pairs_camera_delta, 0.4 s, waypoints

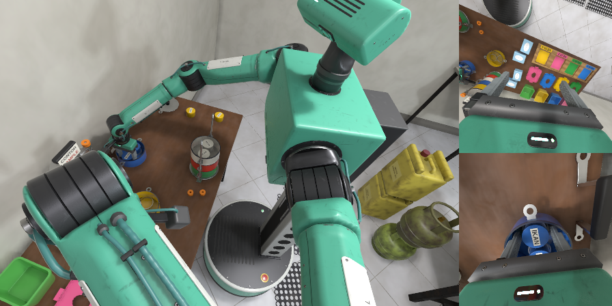R -488 16 1121, -13 61 78, -95 -30 7, 64. L -175 171 393, -14 62 77, -6 77 -63, 110. Base. Camera 1747, 13 -61 -78

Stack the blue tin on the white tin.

R: position x=+5 y=-42 z=-42 rotation rx=-0.4 ry=+0.4 rz=+1.0 | L: position x=+0 y=+0 z=+0 rotation rx=-0.1 ry=-0.1 rz=+0.0 | base forward=+0 left=+0 turn_left=+0.0
